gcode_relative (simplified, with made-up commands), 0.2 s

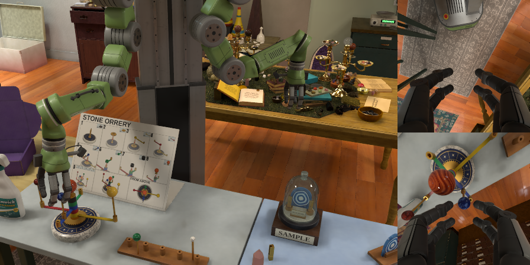R 442 -413 165, 9 -15 -99, 88 47 1, 37, tips 19 -27 146, 18 26 147, -18 26 147, -18 -26 147. L 22 479 195, 0 0 -100, -98 18 0, 40, tips 18 28 147, 18 -28 147, -18 -28 147, -18 28 146. Base. Camera 1429 -202 847, -87 18 -46, 20 98 0

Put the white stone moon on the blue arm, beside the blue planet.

T1 G91 G1 X1.3 Y3.8 Z16.7 A-0.2 B-0.3 C0.3 S37.3
T1 M100 (middle) 0.0 1.1 0.5
T2 G91 G1 X0.0 Y0.0 Z0.0 A0.0 B0.0 C0.0 S40.3
